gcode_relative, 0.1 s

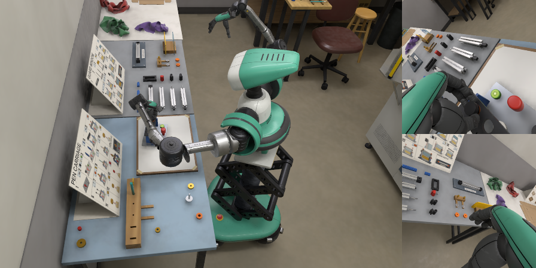R 404 -459 329, 0 1 -100, 100 0 0, 96, tips 15 -12 123, 21 106 124, 4 106 125, -13 107 122, -28 104 102. L 539 119 96, 0 0 -100, -7 100 0, 17, tips 16 -31 124, 24 -64 125, 6 -63 125, -10 -41 57, -21 -40 52. Base. Camera -90 1158 1286, 22 -64 -73, -92 -38 6

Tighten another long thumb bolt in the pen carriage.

T2 G91 G1 X0.0 Y0.0 Z0.0 A0.0 B0.0 C-11.3 S2.4
